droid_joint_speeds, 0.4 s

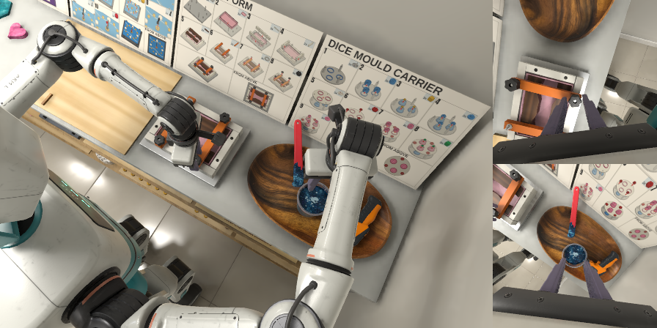R joints 129 47 -126 77 -64 91 -17, 515 -363 213, 0 0 -100, 63 -78 0, 45. L joints 95 5 -93 92 95 -88 30, 396 -49 83, 0 0 -100, -84 -54 0, 38. Torso joints 381. Base. Camera 238 -361 962, 25 21 -94, 64 -77 0

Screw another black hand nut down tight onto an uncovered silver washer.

[0.00, 0.00, 0.00, 0.00, 0.00, 0.00, 0.00, 0.65, 0.05, 0.00, -0.05, -0.01, 0.05, 0.05, 2.05, 0.71, -0.001, 0.000, 0.000, 0.000]
